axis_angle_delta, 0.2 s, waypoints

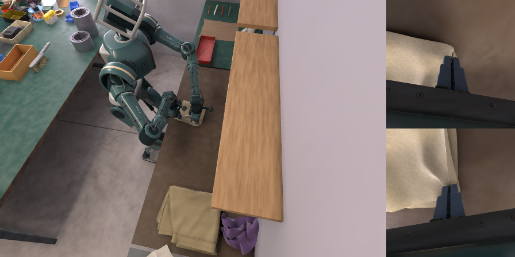R 322 -135 804, 24 6 -97, -9 -99 -9, 3. L 441 -156 806, 5 -3 -100, -9 -100 2, 2. Base. Camera 548 -892 1929, -9 52 -85, 98 18 0

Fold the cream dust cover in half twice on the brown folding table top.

right position: -0.1 0.0 0.0; rotation: 0.13 0.99 0.04 0.3; gripper: 0.4
left position: 0.0 0.0 -0.1; rotation: -0.72 -0.69 0.06 0.1; gripper: 0.0
base: 0.0 0.0 0.0
